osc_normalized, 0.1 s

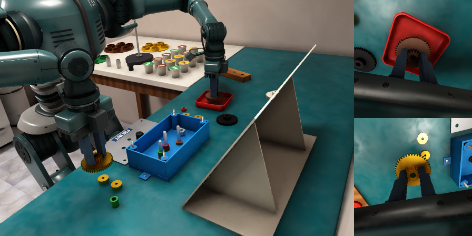R 359 -220 121, -1 0 -100, 0 100 0, 23. L 373 321 49, -1 0 -100, -27 96 0, 23. Base. Camera 806 -548 487, -50 72 -49, 84 54 -7

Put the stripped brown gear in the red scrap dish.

[0.000, 0.000, 0.000, 0.000, 0.000, 0.000, 0.72, 0.003, 0.001, -0.035, 0.000, 0.000, 0.000, 0.66, 0.000, 0.000, 0.000]
